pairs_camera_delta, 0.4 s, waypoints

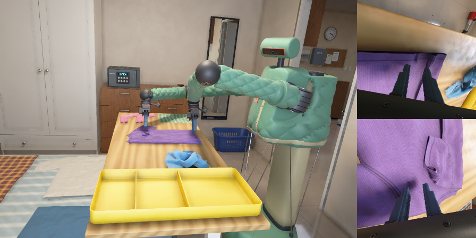R -214 40 1584, 2 97 -25, 17 -25 -95, 24. L 102 69 1563, 1 97 -25, 16 -25 -95, 24. Base. Camera 546, 7 -96 -28

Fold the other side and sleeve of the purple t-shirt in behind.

R: position x=-2 y=-10 z=+11 rotation rx=+5.9 ry=+0.2 rz=+0.9 | L: position x=-1 y=-9 z=+12 rotation rx=+5.6 ry=+0.2 rz=+0.7 | base forward=+0 left=+0 turn_left=+0.0
